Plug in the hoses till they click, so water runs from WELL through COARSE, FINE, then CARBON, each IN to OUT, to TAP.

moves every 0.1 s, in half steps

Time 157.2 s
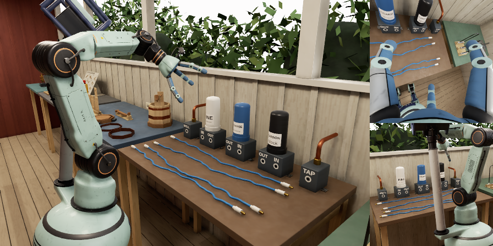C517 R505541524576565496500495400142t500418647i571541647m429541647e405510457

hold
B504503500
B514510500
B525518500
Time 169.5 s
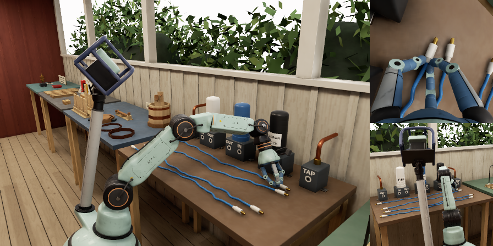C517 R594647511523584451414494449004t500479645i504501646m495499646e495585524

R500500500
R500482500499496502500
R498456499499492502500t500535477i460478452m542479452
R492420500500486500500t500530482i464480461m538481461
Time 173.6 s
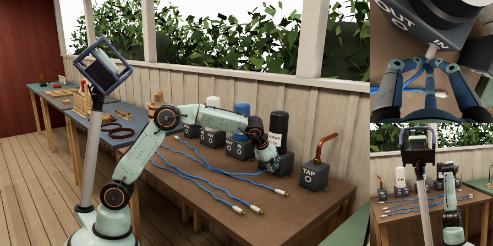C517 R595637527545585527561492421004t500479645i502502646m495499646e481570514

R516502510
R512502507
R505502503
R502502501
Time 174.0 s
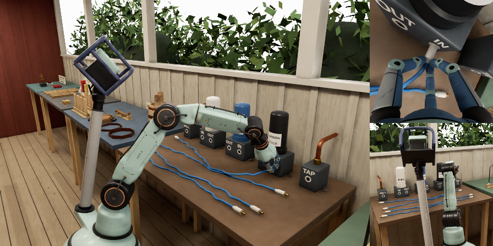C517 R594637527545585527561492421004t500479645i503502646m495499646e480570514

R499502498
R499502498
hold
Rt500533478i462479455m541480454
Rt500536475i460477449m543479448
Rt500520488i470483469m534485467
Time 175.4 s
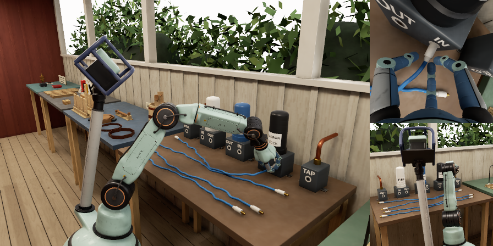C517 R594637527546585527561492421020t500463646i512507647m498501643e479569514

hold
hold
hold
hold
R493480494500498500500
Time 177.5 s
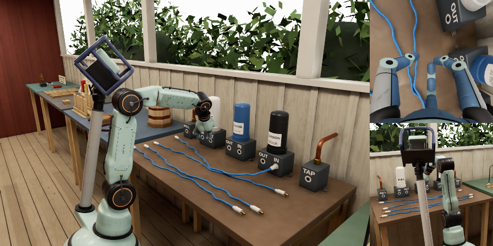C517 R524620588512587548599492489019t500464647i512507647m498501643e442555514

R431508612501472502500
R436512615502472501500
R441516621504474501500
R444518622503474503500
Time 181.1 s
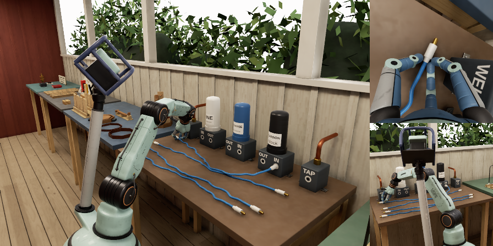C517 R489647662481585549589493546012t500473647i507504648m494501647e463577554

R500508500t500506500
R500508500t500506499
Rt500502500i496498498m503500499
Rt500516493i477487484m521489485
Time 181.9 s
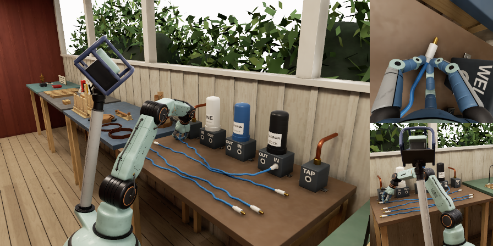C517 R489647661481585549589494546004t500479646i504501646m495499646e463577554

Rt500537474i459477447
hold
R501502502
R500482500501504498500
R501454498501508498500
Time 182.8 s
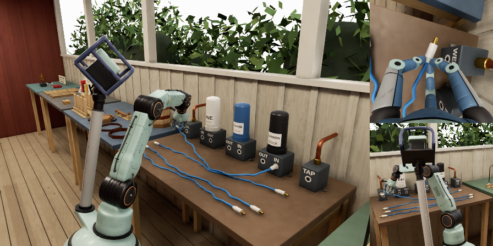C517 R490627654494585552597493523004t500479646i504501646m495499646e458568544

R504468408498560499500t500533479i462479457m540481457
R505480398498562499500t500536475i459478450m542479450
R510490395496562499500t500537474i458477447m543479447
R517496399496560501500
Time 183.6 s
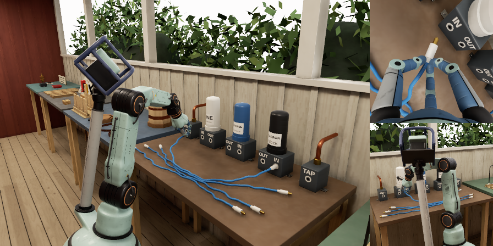C517 R502626612537585537578493438004t500480646i504501646m495499646e443555512

R557528433498558499500
R555534451501552498500
R555546482501538498500
R551552512498522499500
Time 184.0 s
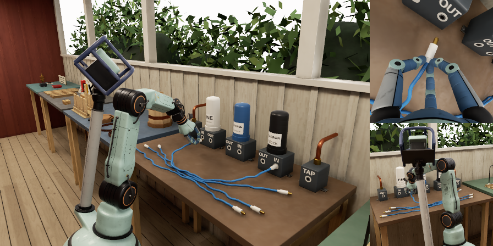C517 R512632603547585524555493417004t500480646i504501646m495499646e444555514

R543540526
R531518523500502500500
R517504513
R510500509t500535476i460478451m542480451
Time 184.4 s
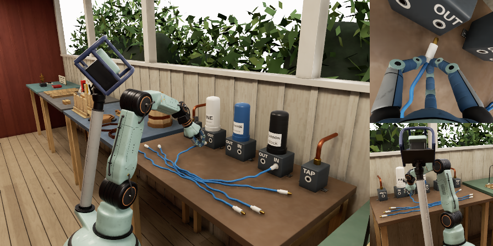C517 R520638608547585522552493415004t500480646i504501646m495499646e449557522

Rt500530481i464480461m538482461
Rt500527484i466482466m535483466
hold
hold
R507496506500496500500
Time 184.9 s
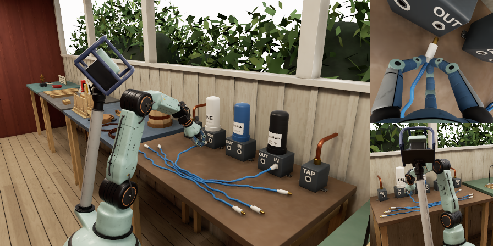C517 R520638608548585522552492415004t500479646i504501646m495499646e449558523

R513494514500492500500
R516496517500492500500
R516498517
R519498515
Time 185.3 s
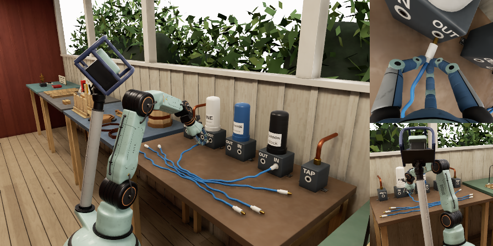C517 R523637612547585524556492417004t500479646i504501646m495499646e451559525

R519500515
R521500516
R521498516t500529482i465481463m537482463
R523500516t500533479i462479457m540481457
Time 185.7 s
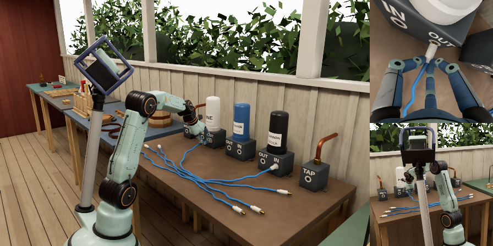C517 R527637614546586523556492418004t500479646i503501646m495499646e453560529

R524498519t500536476i460477451m543479451
R521502516t500537474i459477448m543479448
Rm544479447
hold
hold
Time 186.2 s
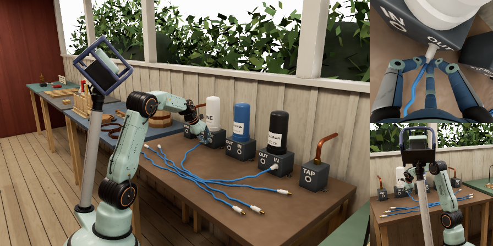C517 R527637615546586523556492418003t500480645i503502646m495499646e454561530

R512500508
R505500503
R500500500
R497500495
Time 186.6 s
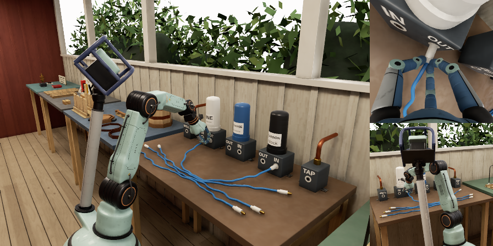C517 R527637615546585524556492418003t500480646i503501646m495499646e454560529

R497500495
R499500498500500500500
R499500498
hold
Rt500521488i469483469m534485468
Rt500486499i500501497m503502497
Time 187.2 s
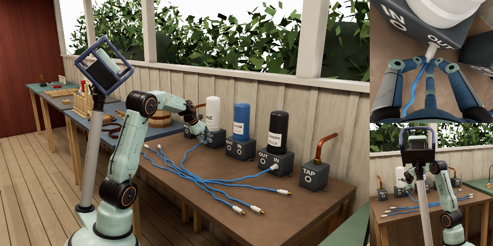C517 R527637615546585524556493418005t500478646i504501646m495499646e453560529

Rt500480498i508506501
Rt500480497
Rt500489500
Rt500501502
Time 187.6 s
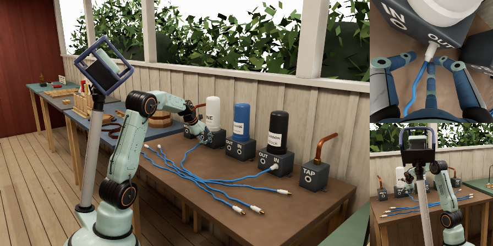C517 R527637615546585524556492418023t500458644i511506647m497501643e453560528

Rt500505503
Rt500505502
Rt500503501
hold
hold
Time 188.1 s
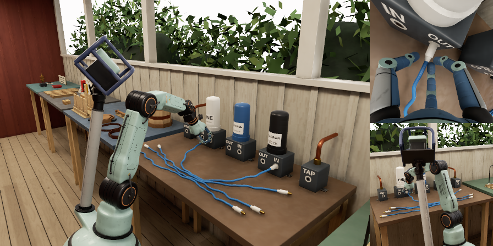C517 R527637615546585524556493418019t500464646i512507647m497501643e453560528

hold
R494480492500498500500
R483460485500494500500
R463444484500486500500
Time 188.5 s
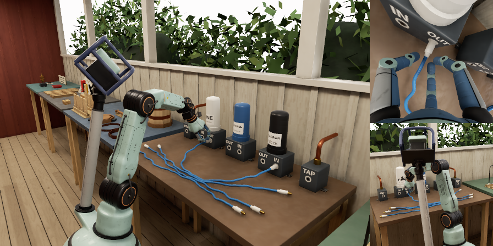C517 R524631613546585526559493420019t500464646i512507647m497501643e451559526

R442444486500476500500
R424462496500460500500
R413488510499448502500
R406506518498442501500
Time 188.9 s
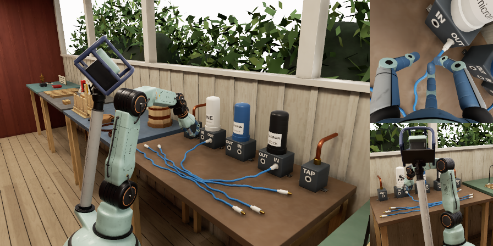C517 R510625613538585536577492437019t500464646i512507647m497501643e445555515

R401512521498440501500
R401514521499442502500
R403514524499442502500
R404520524499442502500
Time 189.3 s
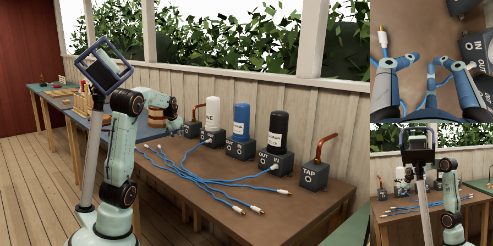C517 R486628618517586549598491481019t500464646i512507647m497501643e443554509

R409526523499444504500
R418534519499446504500
R431540517499452502500
R449534513499464502500
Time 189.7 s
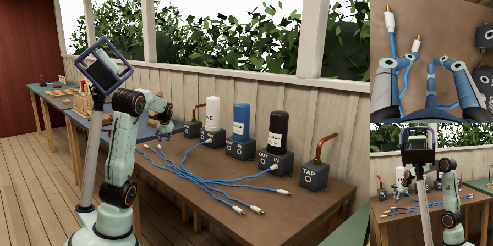C517 R469635622498586551598492517019t500464646i512507647m497501643e444555511

R466524510499476502500
R482514506499486502500
R491508502500492500500
hold
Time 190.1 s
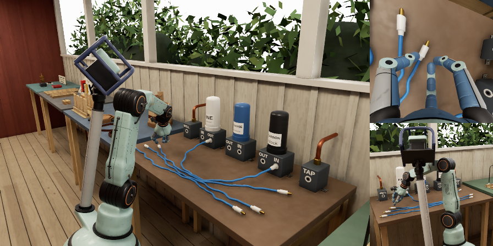C517 R465637623493586550596493526019t500464646i512507647m497501643e444555513

hold
hold
R495520495499500502500
R490540491
R491544494
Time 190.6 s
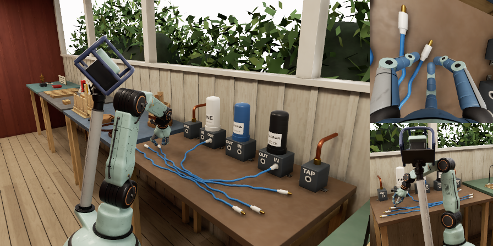C517 R464642622492586550596494527019t500464646i512507647m497501643e445555514

R497536497
R500522500
hold
hold
R500502500t500504500i495497499m499501503
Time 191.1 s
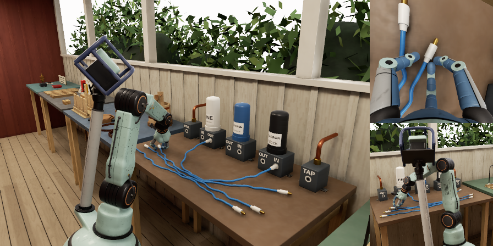C517 R463647622492586550596494527019t500464646i512507647m497501643e445555515

hold
R500504500t500504500i495497499
Rt500504500i495497499
R500506500t500504500i495497499
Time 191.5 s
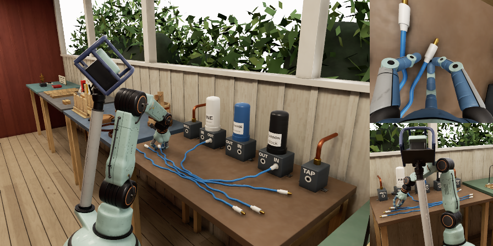C517 R463647622492586550596494527015t500468646i508505647m495502647e445555515

Rt500505500
R502508499i496498499
Rt500505500
Rt500505500
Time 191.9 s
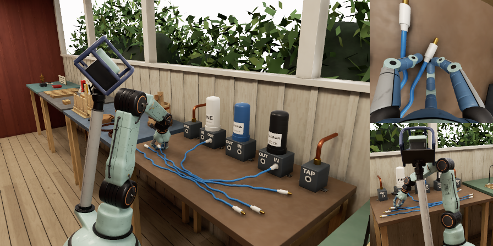C517 R463647621491586550596494527013t500471646i507504648m494501647e445555515

Rt500505500
Rt500505500
Rt500505500
Rt500505500
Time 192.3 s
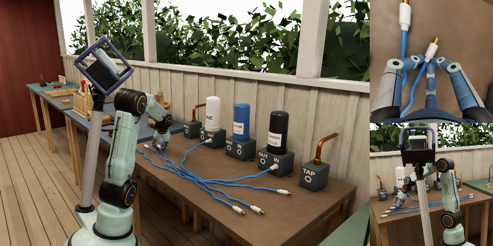C517 R463647621491586550596494527010t500475647i507504648m494501647e445555515

Rt500506500
Rt500506500
R501510502t500508497i488493493m510496494
R501506502t500523488i470483476m528485477
R501488502499502498500t500536476i459476453m540478455
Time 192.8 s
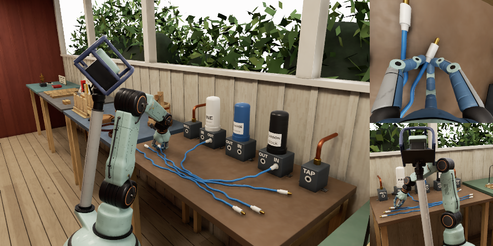C517 R463647621491586550596494527005t500479647i505502647m494500646e445555515

R502464501501506498500t500539472i458476446m543478447
R509428498501510498500t500536475i460477451m542479452
R518408494500516500500t500531481i464479461m538482462
R528426495500532500500t500531480i463479460m538481461
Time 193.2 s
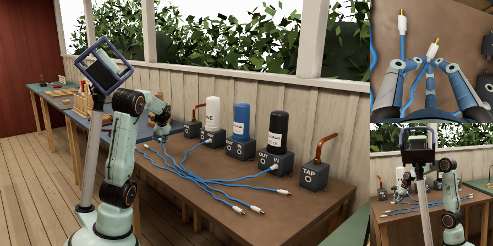C517 R465636621495586550597494521004t500480646i504501646m495499646e443554510

R536458495500546500500t500535477i461478454m541480455
R543480495501554498500t500538473i459477447m543479448
R548492492501556498500
R553500494500558500500t500537473
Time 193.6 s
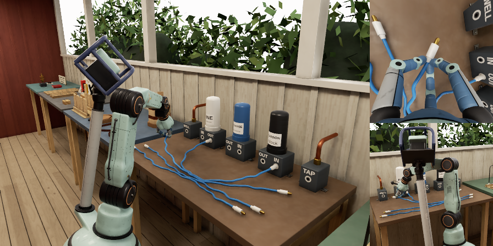C517 R475628619515586549598493483003t500480646i503502646m495500646e443554507

R558504493498556499500
R558504493498556499500
R558504493501558498500
R558504493501558498500
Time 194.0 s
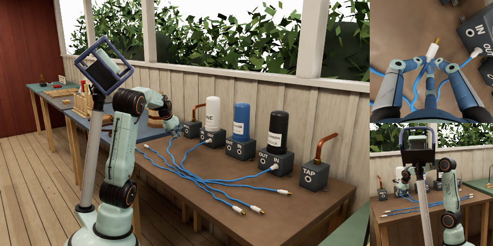C517 R488628618533586538583493445003t500480646i503501646m495500646e444555512

R557506495498556499500
R554514500498548499500
R550524507501540498500
R547536517501526498500
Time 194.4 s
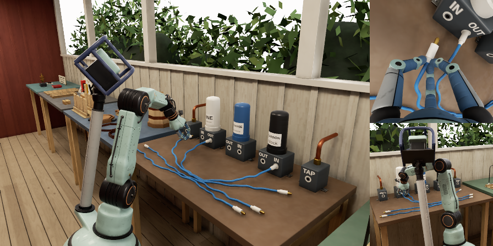C517 R498631617543587525561492421003t500480646i503501646m495500646e447557521

R545544526500516500500
R536534528
R527514522
R517502513
